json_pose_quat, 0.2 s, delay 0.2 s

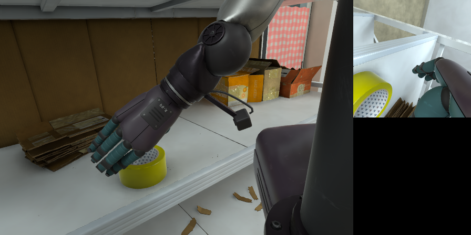R 166 393 104, 50 65 -57, -87 38 -32, 96, tips 15 -12 123, 21 106 124, 4 106 125, -13 107 122, -28 104 102. Camera -164 227 290, 91 20 -35, 19 -98 -6
{"arm": {"position": [0.166, 0.393, 0.104], "rotation": [0.448, -0.544, 0.700, 0.119], "gripper": 0.096, "thumb": [0.015, -0.012, 0.123], "index": [0.021, 0.106, 0.124], "middle": [0.004, 0.106, 0.125], "ring": [-0.013, 0.107, 0.122], "little": [-0.028, 0.104, 0.102]}}

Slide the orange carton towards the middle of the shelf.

{"arm": {"position": [0.259, 0.389, 0.135], "rotation": [0.450, -0.301, 0.819, 0.191]}}
